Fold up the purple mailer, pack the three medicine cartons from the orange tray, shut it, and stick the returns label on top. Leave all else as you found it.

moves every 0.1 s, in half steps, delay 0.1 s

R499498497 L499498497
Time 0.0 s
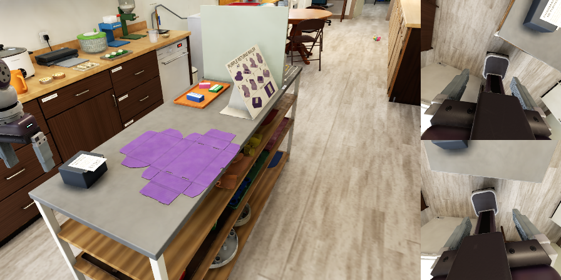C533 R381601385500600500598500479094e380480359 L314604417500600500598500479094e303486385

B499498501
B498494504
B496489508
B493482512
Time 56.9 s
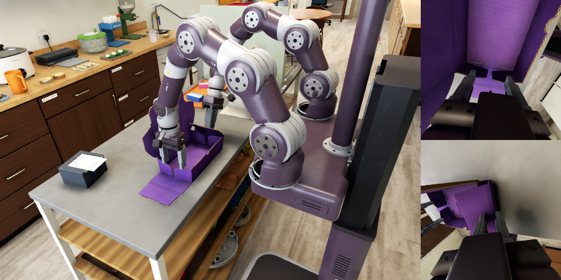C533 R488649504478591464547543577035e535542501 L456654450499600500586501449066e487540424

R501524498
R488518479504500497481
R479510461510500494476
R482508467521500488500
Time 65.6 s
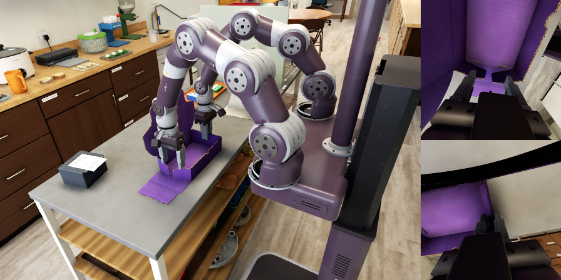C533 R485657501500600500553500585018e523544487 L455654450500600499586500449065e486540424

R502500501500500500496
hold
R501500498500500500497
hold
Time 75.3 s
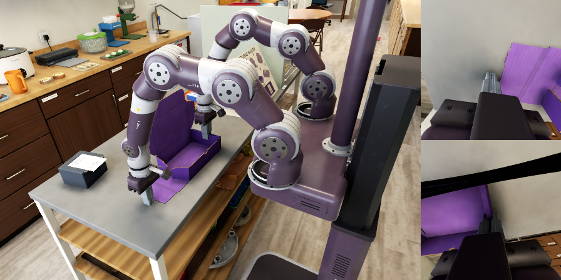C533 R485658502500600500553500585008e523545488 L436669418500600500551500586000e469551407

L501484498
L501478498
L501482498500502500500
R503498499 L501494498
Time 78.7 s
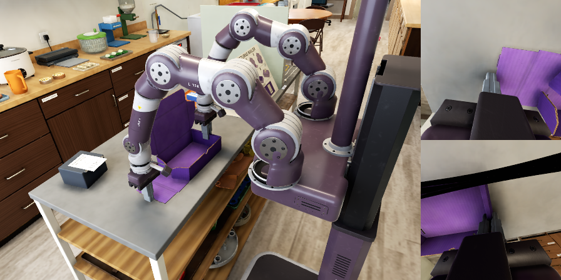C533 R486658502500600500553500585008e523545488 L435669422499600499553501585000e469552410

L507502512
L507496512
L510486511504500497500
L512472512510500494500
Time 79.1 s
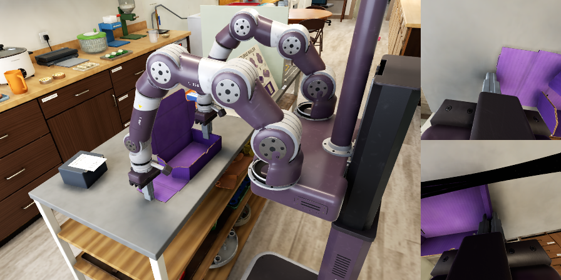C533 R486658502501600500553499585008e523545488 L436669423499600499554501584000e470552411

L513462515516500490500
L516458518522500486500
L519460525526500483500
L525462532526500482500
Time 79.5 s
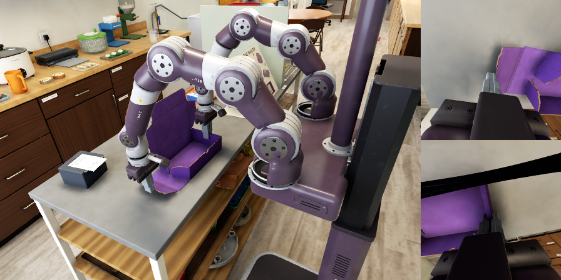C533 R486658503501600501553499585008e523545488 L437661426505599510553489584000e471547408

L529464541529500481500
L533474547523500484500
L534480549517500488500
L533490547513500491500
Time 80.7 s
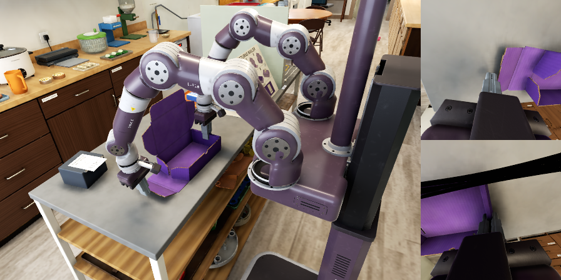C533 R485658502500600500553500585008e523545488 L434661421511598517552480583000e469549402

L503498499
L503498499496500503500
L504500502481500511500
L506500507468500520500
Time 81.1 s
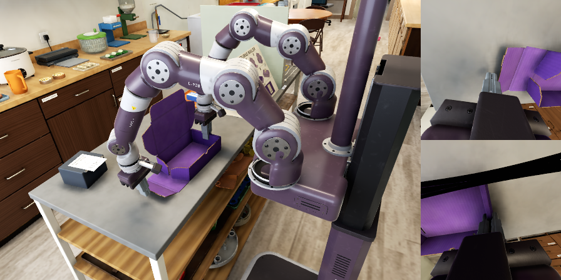C533 R485658501500600500553500585008e523545488 L434661420509599514553483583000e469548402

L505508509476500517500
L505516509
L506518507
L507514508
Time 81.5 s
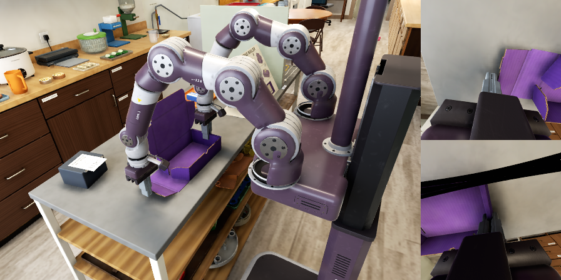C533 R486658502500600499553501585008e523545488 L435663422500600501554500584000e471548409

L510508511
L512502517
hold
L509500509
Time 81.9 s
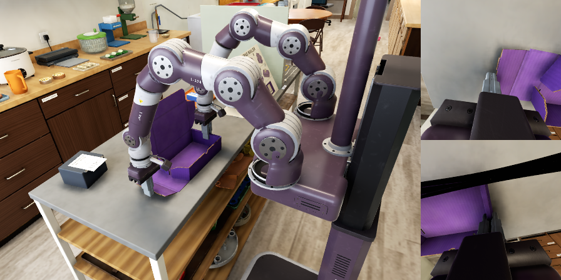C533 R486658502500600500553499585008e523545488 L436665424499600500553500585000e472549410

L510496507505500494500
L509490509514500489500
L514478513519500487500
L517466519523500484500
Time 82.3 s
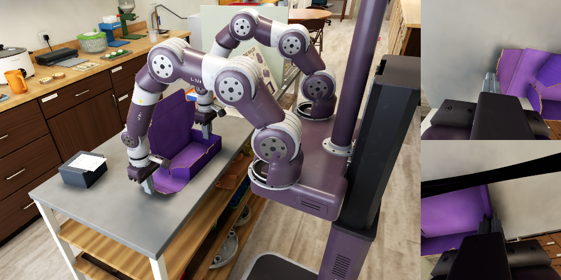C533 R486658502500600500553499585008e523545488 L437663425504600506553493584000e471548409

L524462529526502482500
L526462539528502482500
L530468545522500486500
L532476549516500490500
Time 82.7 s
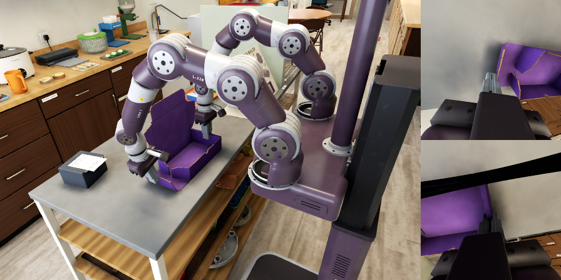C533 R486658502500600500553500585008e523545488 L441655432515596524552472581000e472545406

L531488546512500493500
L521498530509500495500
R501502498 L487502476499500502500
L453504422488500507500
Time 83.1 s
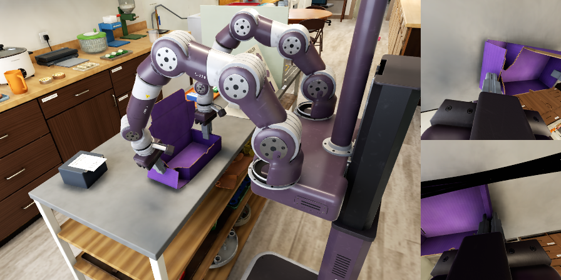C533 R486658502500600500553500585008e523545488 L446653439519594530550465579000e474544408

L442526404481500513500
L447546415478500514500
L469534450484500510500
L489512481
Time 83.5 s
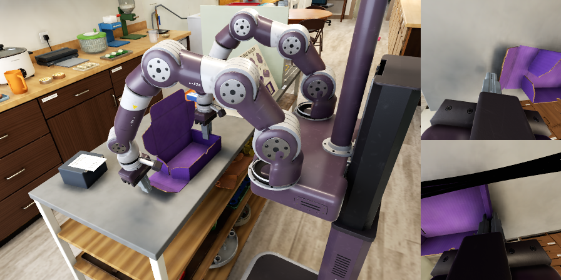C533 R486658502500600500553500585008e523545488 L435660421511598518552479583000e469548402

hold
hold
L502526501
L505550504
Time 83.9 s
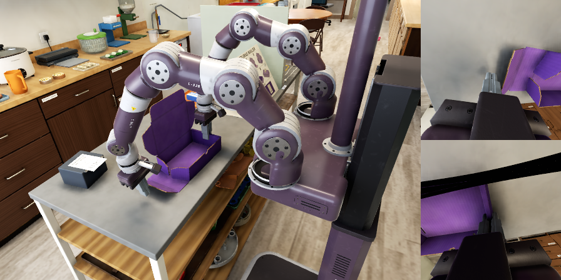C533 R486658501500600499553501585008e523545488 L434661420510598517553481583000e469549402

L514540518507500494500
L523514531515500492500
L527494537515500492500
L525480536515500492500
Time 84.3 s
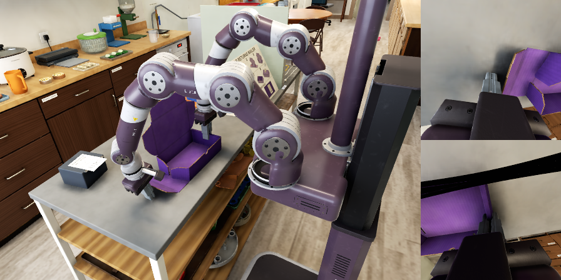C533 R486658501500600500553500585008e523544488 L437668425514596522552473581000e466555403

L525466536512498494500
L528454540506500496500
L532446544504500497500
L534446549
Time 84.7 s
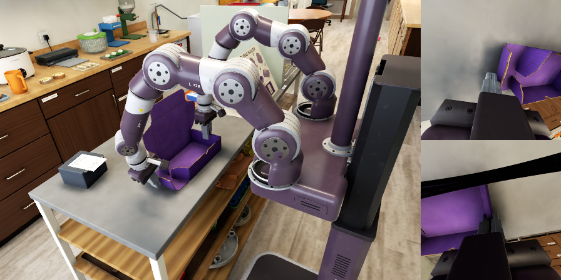C533 R486658501500600500553500585008e523545488 L442660433517594529551467580000e469550405

L535452552504500497500
L534458554507502494500
R503502499503500499500 L535468552511502492500
L530480548512500493536
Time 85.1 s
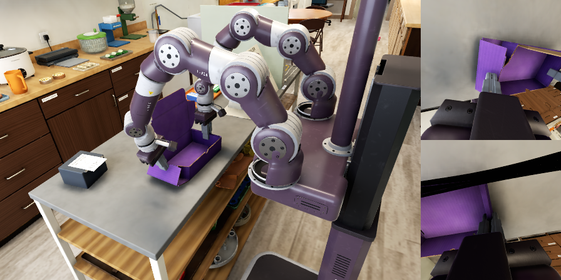C533 R486658502500600499553501585008e523545488 L449651444520593531550463578000e476543409

L519498529512500493500
L507514508510500494540
L501522498506500496528
L501524498503500499495
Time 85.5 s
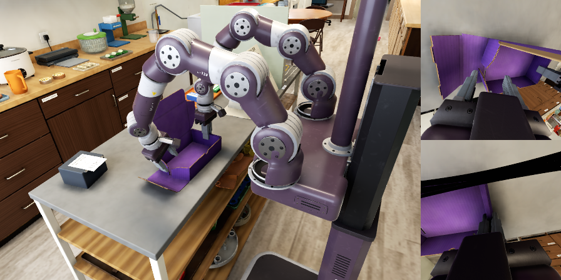C533 R486658502500600500553500585008e523545488 L452652449524589538548455575064e476544411

L514516518496500503495
L525506536492500507495
R502502501 L523506531481500513495
L513510515469500519500
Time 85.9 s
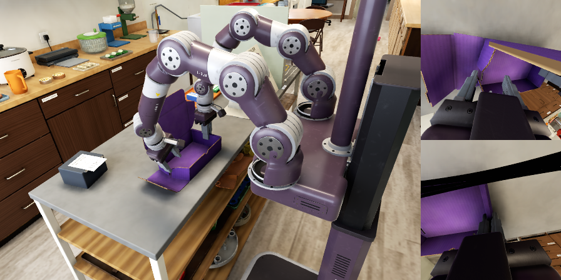C533 R486658501500600500553500585008e523544488 L455655454521591534549460577050e477546414

L505514504466500521495
L502520501465500523500
L501530498467500522500
L499538497473500520495
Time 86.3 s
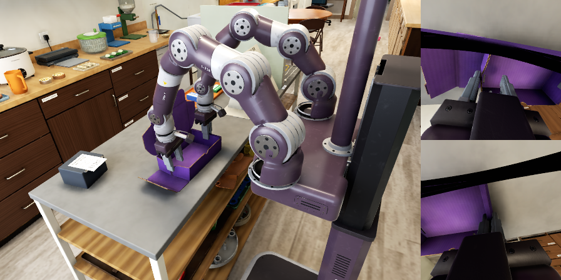C533 R486658502500600500553500585008e523545488 L456659455507599510553488584046e482544424

L499538497477500516500
L497534496483500512495
L494520488490500506500
L492508480496500503495
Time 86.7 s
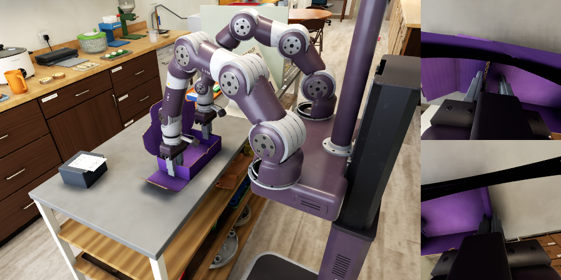C533 R486658502500600500553500585008e523545488 L455667454497600495553506584036e484550432

L493500483
L497498492500500500495
hold
L502500501500500500495
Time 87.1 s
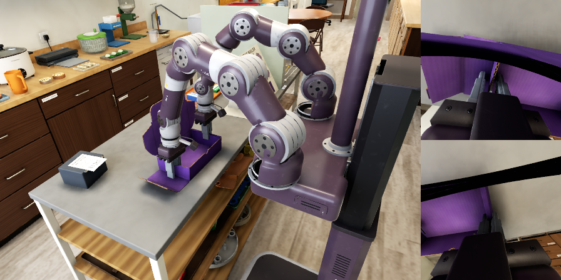C533 R486658502500600500553500585008e523545488 L454667452496600494553507584026e483550431

hold
L503498499500500500495
hold
L501498498500500500495
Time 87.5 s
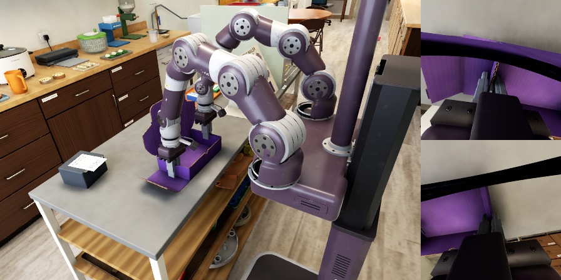C533 R486658502500600500553500585008e523545488 L454667452496600494553507584016e483550431

hold
L502498501500500500497
L502498501
L500498500499500502497
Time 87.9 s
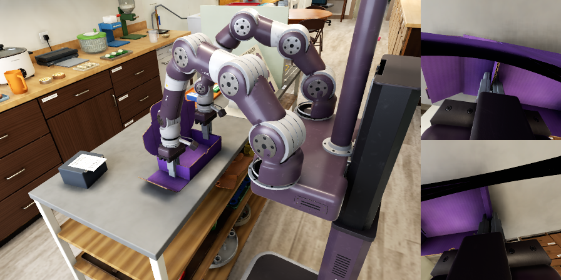C533 R486658502500600500553500585008e523545488 L454667452497600495553506584008e483550431

hold
L501500498500500500500
L503500499504500497500
L503500499509500495500
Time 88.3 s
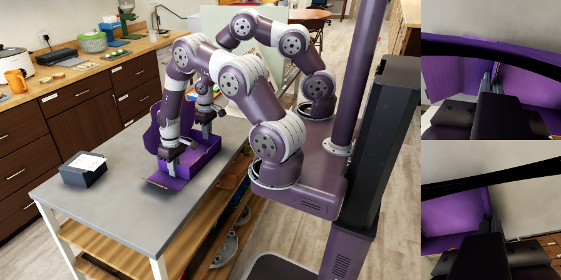C533 R486658502500600500553500585008e523545488 L454667452497600496553505584007e483550431

L502500501510500494500
L500500500509500495500
L500504500503500499500
L500508500496500503500
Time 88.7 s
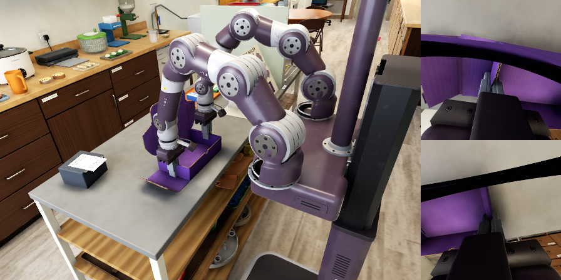C533 R486658502500600500553500585008e523545488 L454667452501600502553498584007e481550429

L500512500
L500516500
hold
hold
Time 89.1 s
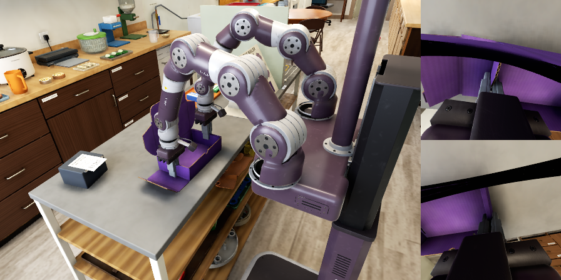C533 R486658502500600500553500585008e523545488 L454667452500600501553500585007e481550429

L501508498
L501500498500500500523
hold
L502498501
